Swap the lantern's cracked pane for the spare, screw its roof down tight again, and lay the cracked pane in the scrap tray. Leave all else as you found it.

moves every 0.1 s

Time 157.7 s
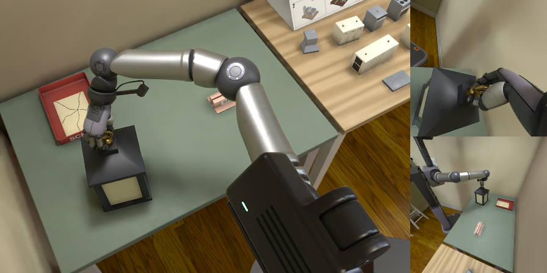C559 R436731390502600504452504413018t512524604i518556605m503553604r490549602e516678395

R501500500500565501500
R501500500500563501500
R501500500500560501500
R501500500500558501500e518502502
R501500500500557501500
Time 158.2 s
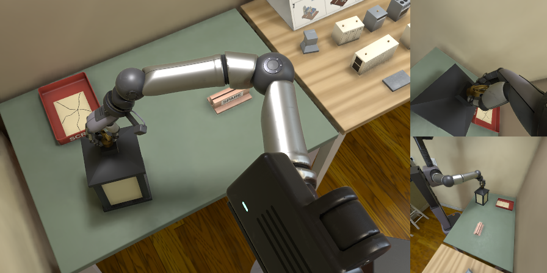C559 R437731390504600501401504488018t512524604i518556605m503554604r490549602e532679398

R501500500500559500500
R501500500500561500500
R502500500501565500500
R502500500501568500500t504516495i499488497m501496499
R501500500501571500500
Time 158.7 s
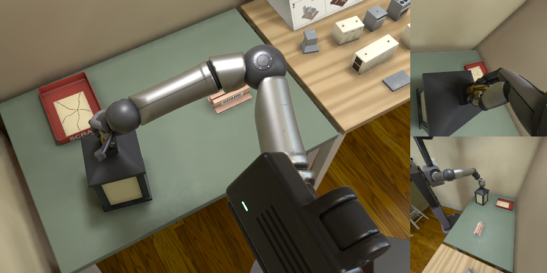C559 R437731390503600497425504566018t513525604i518556605m503553604r490549602e523668394

R501500499501571500500
R501500499501567501500e448484471
R501500499501561501500
R501499499500549501500
R501499499500536500500t501517495m500498500
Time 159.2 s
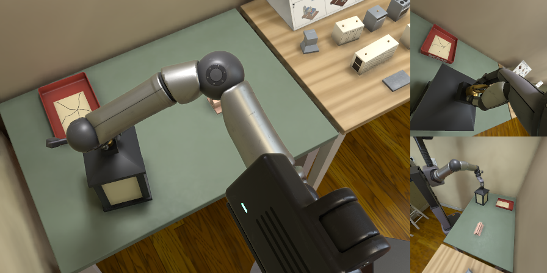C559 R437731390499600497515503599018t514524604i518556605m504552604r490549602e502660382

R501499499500522500500
hold
hold
hold
R501499500499498500500t501515495i499490497
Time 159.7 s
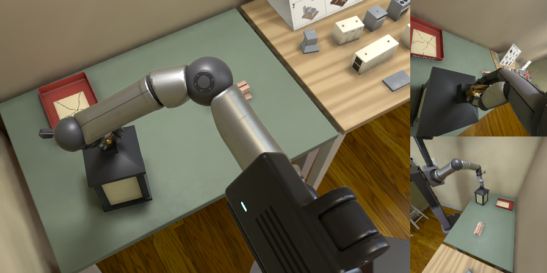C559 R437731390499600498540503592018t513524604i518556605m504553605r490549602e499660379

R501499500499495500500t500506498i500496499m500499499e504503504
R501499499499489500500t500499500i500501500m500501500
R501498499500481501500t500498500i500502500m500502500r500502500
R500498499499469501500t500498500i500503500m500504500r500504500
R500498499499458500500t500497500i500504500m500505500r500505500e530502519
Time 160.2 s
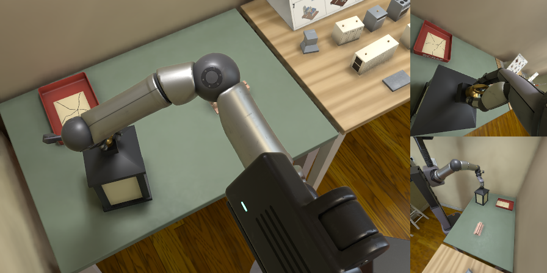C559 R437731390499600497520504598023t513520604i518558605m504555605r490551602e503660382

R500498498499446500500t500491500i500509500m500511500r500515500
R500499498499439500500t499493500i500507500r500513500
R500499498499435500500i500504500r500510500e549523527
R499499498499433499500
R499499498499434499500
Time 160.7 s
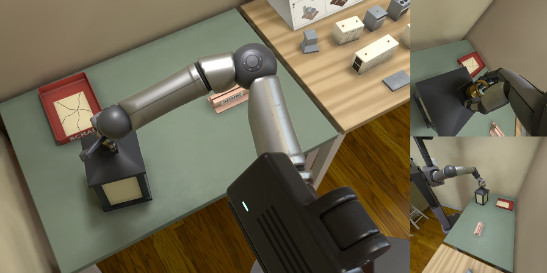C559 R437731390504600495435506576040t513513604i518566606m504566605r490566603e522666393

R499499498499435499500
R500499498500437499500
R500500499500438499500
R500499499501438500500
R500499499500438500500
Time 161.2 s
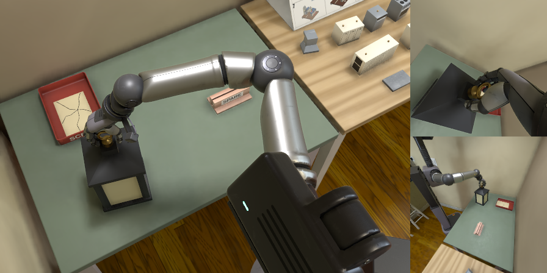C559 R437731390509600501401509490040t513513604i518566606m504566605r490566603e530676397

R500499499500437500500
R500499499500435500500
R500499498500433500500
R500499497500432501500e452502488
R500499497500432501500
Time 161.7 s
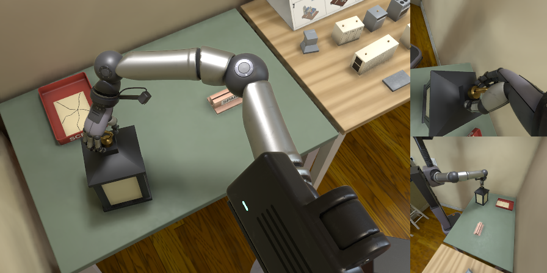C559 R437731390506600508445510417040t513513604i518566606m504566605r490566603e515676394

R501499498499433500500
R501499499500435500500
R501499499500440500500
R501499499500450500500
R501498499500463500500
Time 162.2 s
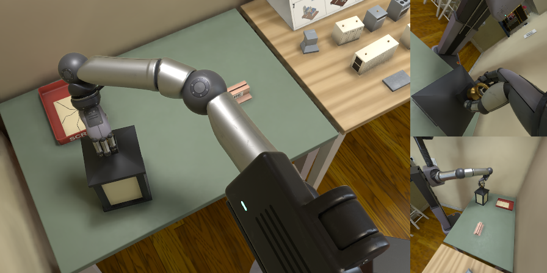C559 R437731390496600508544509411040t513513604i518566606m504566605r490566603e495677385

R501498500500476500500
hold
hold
hold
hold
R501500498t500506500i500494500m500495500r500494500
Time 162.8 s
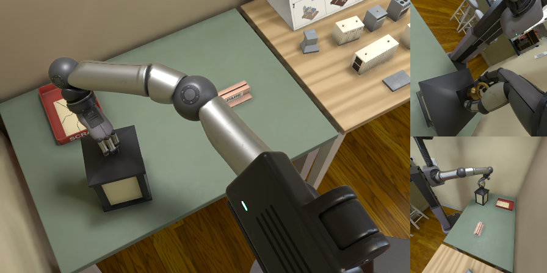C559 R437731390495600507562509422040t513513604i518566606m504566605r490566603e492678382

hold
R501500499t500505500i500494500r500494499
Rt500504500i500494500m500496500r500494499
Rt500504500i500494500m500496500r500494500
R501499499500501500500t500504500i500494500m500496500
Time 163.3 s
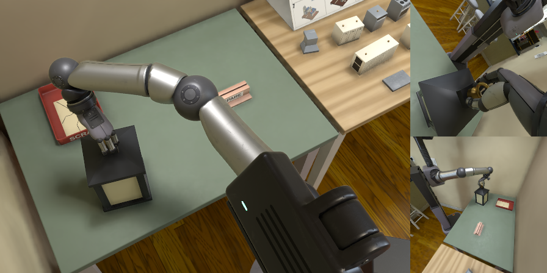C559 R437731390495600507562509422025t513520605i518556606m504559605r490556602e492678382

R501500499t500504500m500496500r500495500
R500500499500503500500t500499500i500499499m500496500r500495500
R500501498500509500500t500499500m500498500r500495500
R500501498500517500500t500507498i499494498m500499499
R500501499500530500500t501514497i499490498m500497499
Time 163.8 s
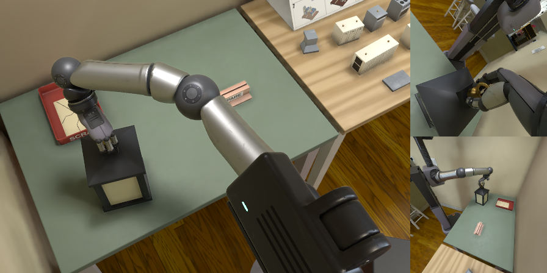C559 R437731390495600507554509416022t512521605i518554605m504556605r490549602e493678383

R500500499501543500500t502519495i499488497m500496498
R500500499501555500500t502517495m500495498e539498523
R499500498500563500500
R499500499500567501500i499488496
R499500499500568501500
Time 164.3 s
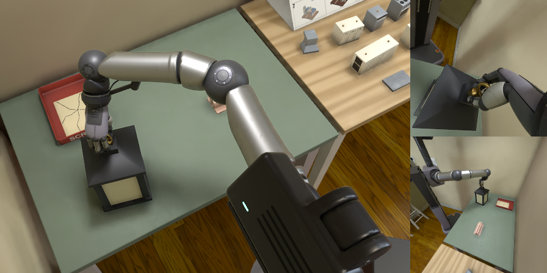C559 R437731390503600509476510403019t512524604i518554606m503556605r490549602e510676392

R499500500500569501500e551503516
R498500500500568501500
R498500500500566501500
R499500501500562501500
R499500501500561501500
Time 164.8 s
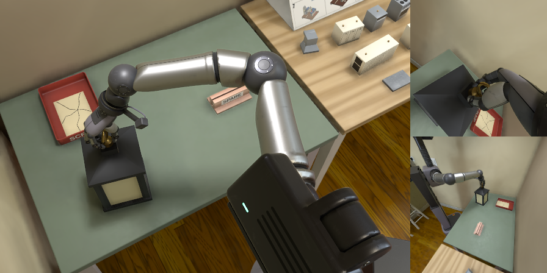C559 R437731389509600504408510461019t513524604i518554606m503556605r490549602e528676397

R499500502501560501500
R500500502501561500500e493473491
R500500502501562500500
R501500502501565500500
R501500503501567500500e462469477
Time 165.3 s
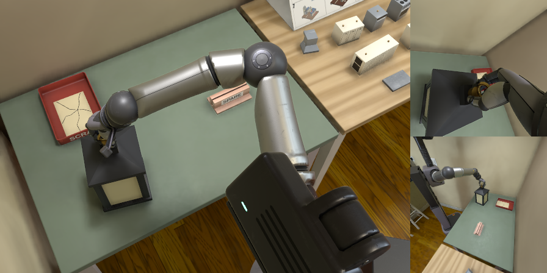C559 R436731389507600494419509558019t513524604i518554606m503556605r490549602e524664392

R502500503501569500500
R502500502501569500500
R503500502502569499500
R503500501501569499500
R503500500501570499500
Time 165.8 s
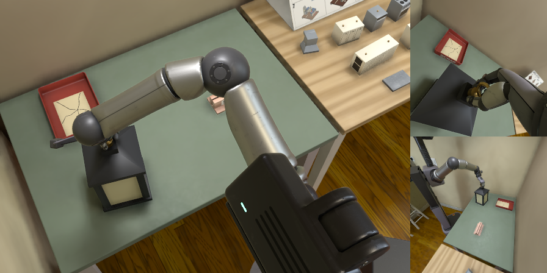C559 R436732390499600491509509599019t513523604i517553605m503555604r490549602e504656380

R504500500501570499500t499516495m500497499e460512478
R504499499500567499500e466518484
R503499498500562500500e473520489
R503498498500553500500
R503498497500540500500
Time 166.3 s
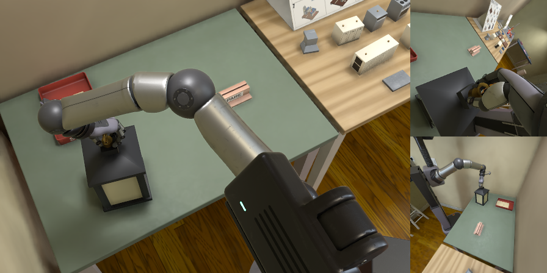C559 R436732391492600496584509554019t511523604i517553605m503555604r490549602e490662373

R502497497500527499500e490505491
R502497497500514500500
R502497497500506500500t503517495
hold
hold
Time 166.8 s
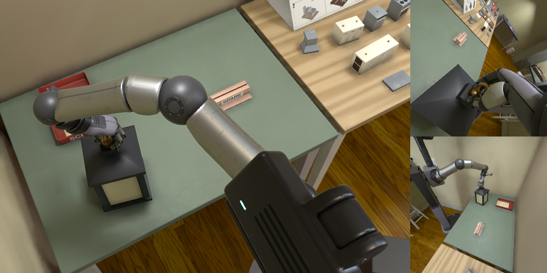C559 R437732391492600498597508524019t512523604i517553605m503555605r490549602e487663371

R501497498500498500500t502514496i500491497m500497499
R501497498500497500500t500506499i500496499m500499500e499497497
R501497498500496500500t500499500i500501500m500501500e499495495
R501497498500494500500t500498500i499502500m500502500r500502500e500494495
R501497498500488500500t500497500i499503500m500503500r500504500
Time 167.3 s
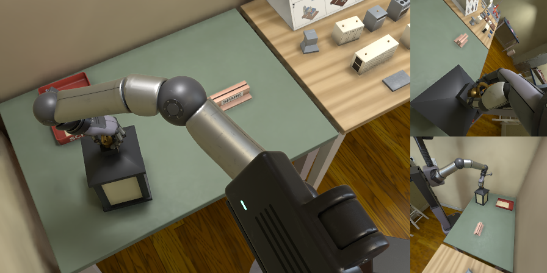C559 R437731391492600498596508528023t512520604i518555605m503557605r490549602e487662369

R501497498500481500500t500497500i500504500m500504500r500505500
R500498499500468500500t500492500i500511500m500508500r500515500
R500498499500456500500t500494500i500509500
R500499499500444500500i500506500e524479507
R500499499500437500500
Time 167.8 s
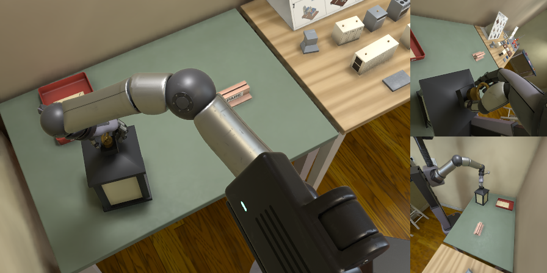C559 R436731391494600494569508572039t512513604i517565606m503565605r489565602e492655369

R500499499500432500500e538484519
R500499498500431500500t501500500
R500499497500430500500e546498529
R500499497500430500500e549509535
R500499497500430500500
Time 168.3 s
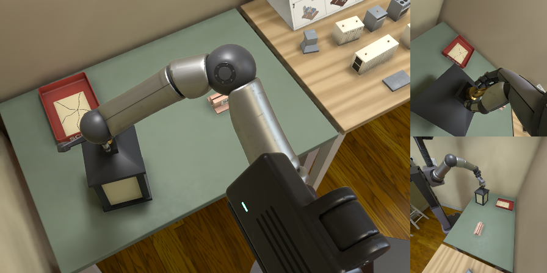C559 R436731390502600492481509598040t513513604i517566606m503566605r490566602e510652380

R500499497500431500500e547526535
R500499497500434500500
R500499497500436500500e533537527
R500499498501439500500
R500499499501442500500
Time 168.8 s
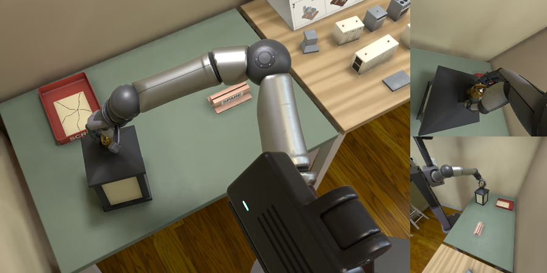C559 R437731390509600497404509526040t513513604i517566606m503566605r490566602e527665393

R500499499500443500500
R501500499500442500500
R501499499500439500500
R501499499500436501500
R501499498500432501500
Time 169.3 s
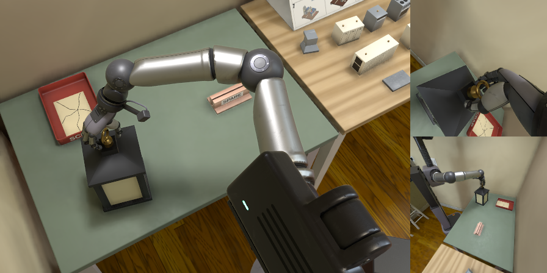C559 R437731390509599506420510442040t513513604i517566606m503566605r490566602e523674396

R501499498499430501500
R501499498499429500500
R500499498499429500500
R500499498500430500500
R501499499500435500500
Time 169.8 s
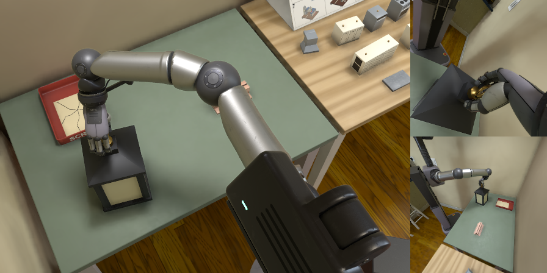C559 R437731390500600509502509400040t513513604i517566606m503566605r490566602e501675388

R501499499500441500500
R502499500499454500500
R501499500500466500500e485505489
R501498500500480500500
R501499499
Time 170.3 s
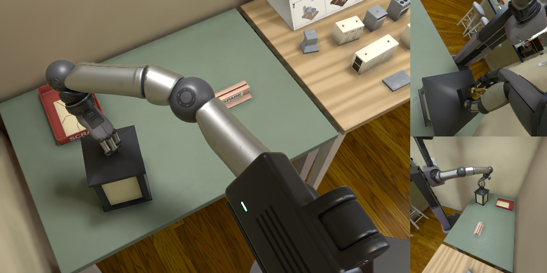C559 R437731390494600506571509430040t513513604i517566606m503566605r490566602e490677381

hold
hold
Rt500504500i500496500m500497500r500496500
R501500499t500505500i500494500m500496500r500495500
Rt500505500m500496500r500495500
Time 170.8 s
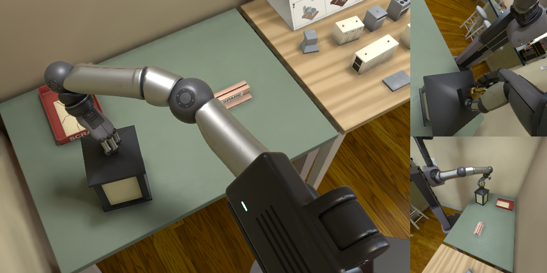C559 R437731390494600506573509432033t513517605i517561606m503562605r490562602e490677380

R501500499500501500500t500504500i500494500m500496500r500495500
Rt500504500i500494500m500496500r500495500
Rt500504500i500494500m500496501r500495500
R501499499501501500500t500504500i500494500m500496501r500495500
R500500499501502500500t500502500i500499499m500495500r500495500
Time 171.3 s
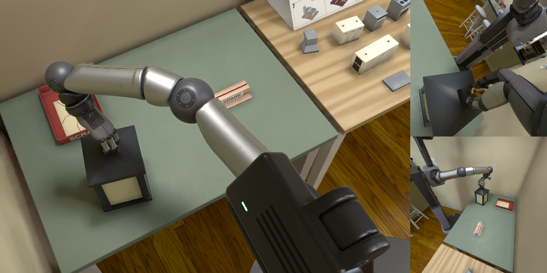C559 R437731390494600506572509431023t513521605i517555606m503557606r490554602e490677381

R500501499500509500500t500500499m500494499r500495500
R500501499500517500500t500505499i500494499m500498499r500495500
R501501499500531500500t501511497i500490498m500498499
R501500499500543500500t501517496i500488497m501497498
R500500498500554501500t502518495i499488496m501495498
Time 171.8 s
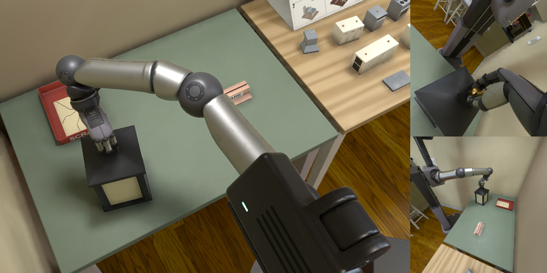C559 R438732390497600509539509408018t513524604i518553605m503556605r490549602e494677384

R499500498500562501500t501515496m500494498
R498500498500567501500
R498500498500568501500e553498523
R497500499500569501500
R497500500500568501500
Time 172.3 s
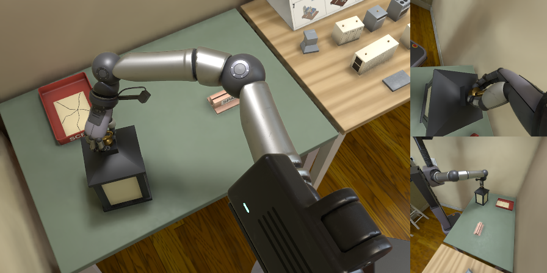C559 R438732390505599509452510413018t513524604i518553605m503556605r490548602e515675394

R497500500500568501500
R497500501500566501500
R497500500500563502500
R498500501500560502500e501449479
R499500502501558501500
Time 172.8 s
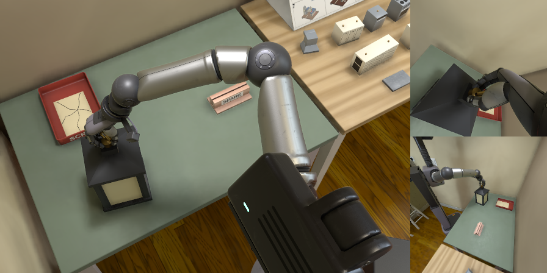C559 R436732389509600500400509501018t513524604i518553605m503555605r490548602e527666393

R500500503501557500500
R501500503501558500500e462441445
R502500503500561500500
R502500503501565500500
R503500503501568500500e453485450
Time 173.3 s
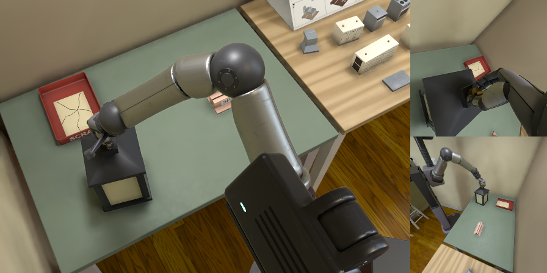C559 R436732389506600493432509573018t514524604i518553605m503555605r490548602e511642370

R503500502502569500500
R504500502501569500500e459508470
R504500501501567499500e462515479
R504499500500563499500e467519487
R504498499500555499500e472519491
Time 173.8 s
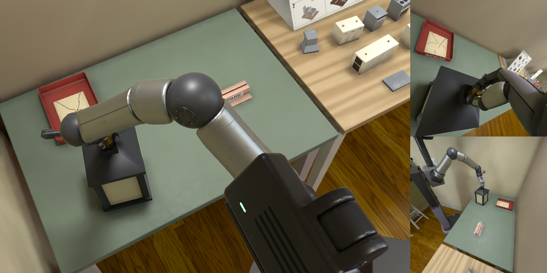C559 R436732391496600492536508593018t514523604i517552605m503555605r490548602e493644357

R504498498500543499500e480517495
R504498497500530499500t500516495i500491497
R503497497500517500500
hold
hold
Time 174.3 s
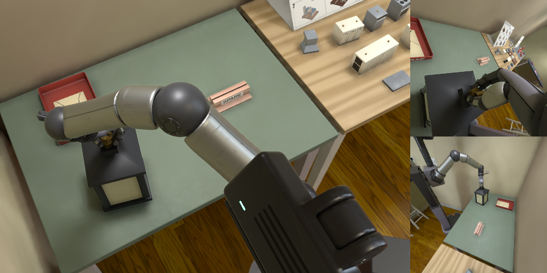C559 R436732391494600494566509575018t513523604i518552605m503555605r490548602e487649356

R503498497
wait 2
R502497497499498499500t500511497i499493498m501496499
R502497497499495499500t500503499i500498499m500499499
R502497497500488499500t500499500i500501500m500501500r500501500
R502496497500481500500t500498500i500502500m500502500r500503500
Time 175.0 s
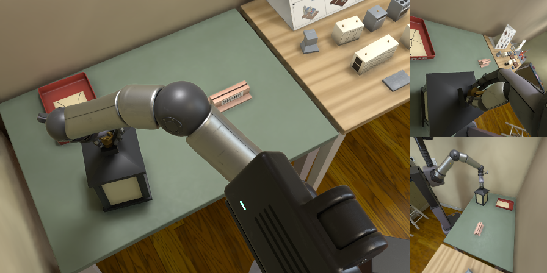C559 R436731391495600494560508580021t514522605i519554605m503556605r490549602e488649356

R501496497500468500500t499497500i500503500m500504500r500504500
R501497498500457500500t499496500i500505500m500505500r500506500e522483507
R500498499500445499500t499491500i500511500m500508500r500512500
R500499498500438499500t499493500i499509500
R500499498500434499500t500496500r500510500e539488525
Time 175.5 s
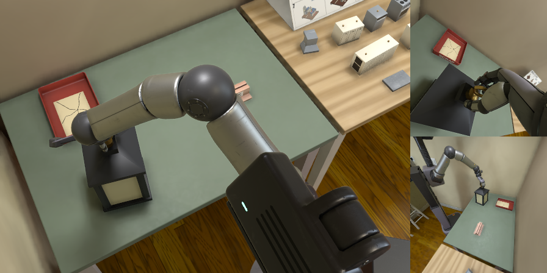C559 R436731390501600492490508599039t513513605i518565606m503565605r489562602e498641359

R500499497500433500500t500499500
R500499496499432500500
R501499497500433500500e548520552
R501500497500436500500
R500499498500439501500
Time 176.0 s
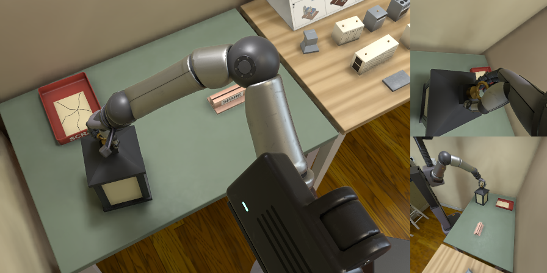C559 R437731390508600496411509544041t513513605i518566605m503565605r489566602e517645378

R500499498500441500500e537564554
R500499498501441500500
R501500499501440500500
R502500500500438500500
R502500499500436500500
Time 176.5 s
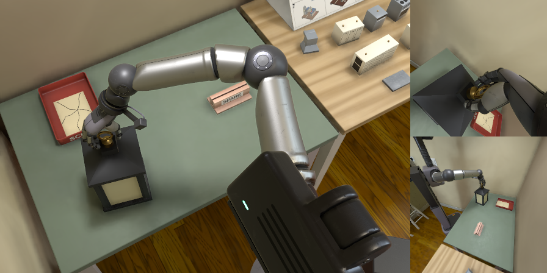C559 R437731390509599505411510456041t513513605i518566605m503565605r489566602e526670395

R502499499500433500500
R501499498500432501500
R500499498499431501500
R500499498499431500500
R500499498499431500500
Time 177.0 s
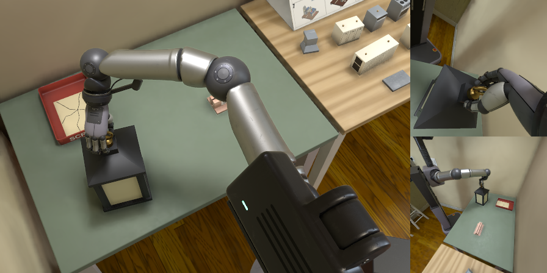C559 R437731390501600509492509401041t513513605i518566605m503565605r489566602e508674391

R501499499500433500500
R501499499500438500500
R502499500500446499500
R501499499500459499500
R501499499500471500500
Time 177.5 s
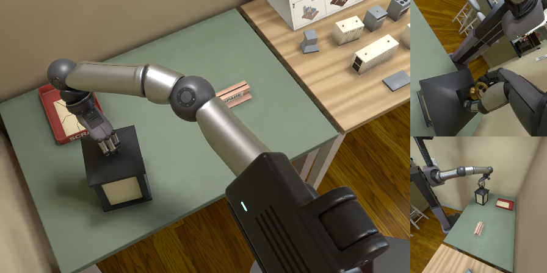C559 R437731390495600507564509424041t513513605i518566605m503565605r489566602e491676381

R501499499500484500500
hold
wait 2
Rt500503500i500498500m500498500r500498500
R501500499t500506500i500495500m500495500r500495500
R501501499i500495500m500495500r500495500
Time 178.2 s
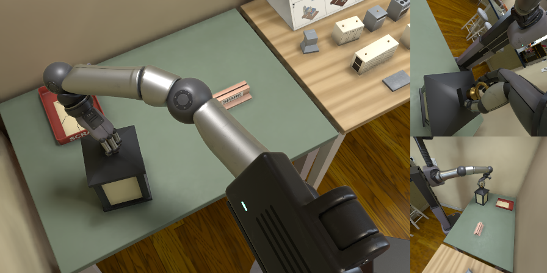C559 R437731390494600506574508434038t513514605i518565605m503564605r489565602e489676379

R501501499501501500500t500505500i500495500m500495500r500494500
Rt500505500i500495500m500495500r500494500
R501499499500501500500i500495500m500495500r500494500
R501499499t500505500i500494500m500495500r500494500
R501500499500502500500t500505500i500494500m500495500r500494500
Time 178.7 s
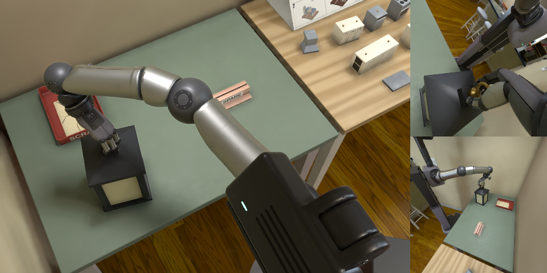C559 R437731390494600506574509433022t513521605i518556606m503556606r489555602e489676379

R501500498500509500500t500500499i500496500m500499500r500494500
R500501498500518501500t500507498i500497499m500498499e508504509
R500501499500532501500t501514496i500494498m501496498
R500501499500545501500t501516495i499493497
R500500499500557500500t501513497i499494498
